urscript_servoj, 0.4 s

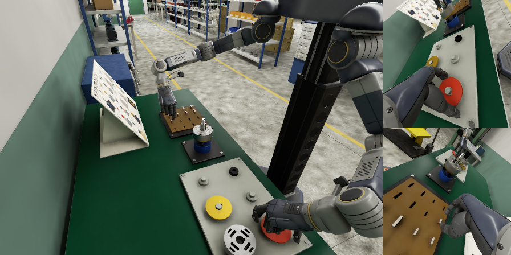R joints 40 67 -81 53 103 -78 -85, 550 -202 55, 0 0 -100, -3 100 0, 13, tips 15 27 124, 16 67 126, 7 44 74, -10 40 66, -21 39 60. L joints 82 47 -66 69 79 -85 -80, 426 425 19, 0 0 -100, -55 84 0, 92, tips 15 7 125, 24 -100 126, 6 -100 125, -10 -40 66, -22 -39 60. Torso joints 605. Base. Camera 745 612 564, -28 -77 -58, -94 35 -1
servoj([0.6952, 1.1614, -1.4066, 0.9331, 1.7931, -1.3538, -1.4849]) # right
rq_move(220) # right
set_thumb([0.015, 0.027, 0.124]) # right
set_index([0.016, 0.067, 0.126]) # right
set_middle([0.007, 0.044, 0.074]) # right
set_ring([-0.010, 0.040, 0.066]) # right
set_little([-0.021, 0.039, 0.060]) # right
servoj([1.4262, 0.8237, -1.1596, 1.2066, 1.3755, -1.4863, -1.4041]) # left
rq_move(12) # left
set_thumb([0.015, 0.007, 0.125]) # left
set_index([0.024, -0.100, 0.126]) # left
set_middle([0.006, -0.100, 0.125]) # left
set_ring([-0.010, -0.040, 0.066]) # left
set_little([-0.022, -0.039, 0.060]) # left
set_torso([0.605])
set_base([0.000, 0.000, 0.0000])

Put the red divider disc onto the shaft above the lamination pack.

servoj([0.6935, 1.1436, -1.4109, 0.9158, 1.7855, -1.3290, -1.4805]) # right
rq_move(222) # right
set_thumb([0.015, 0.028, 0.124]) # right
set_index([0.015, 0.067, 0.126]) # right
set_middle([0.007, 0.043, 0.074]) # right
set_little([-0.021, 0.039, 0.059]) # right
rq_move(13) # left
set_thumb([0.015, 0.006, 0.125]) # left
set_index([0.024, -0.099, 0.126]) # left
set_middle([0.007, -0.101, 0.125]) # left
set_little([-0.021, -0.039, 0.059]) # left
